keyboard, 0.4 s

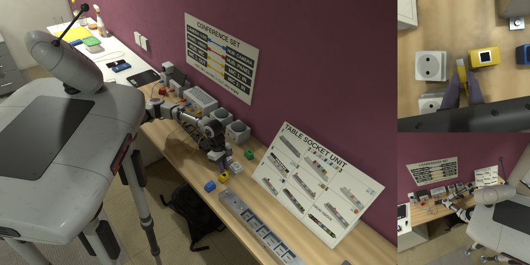R 118 992 815, 25 94 -24, -70 1 -71, 14. Base. Camera 1007, 0 68 73, 100 0 0

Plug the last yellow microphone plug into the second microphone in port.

> a4 r15 w2 x14
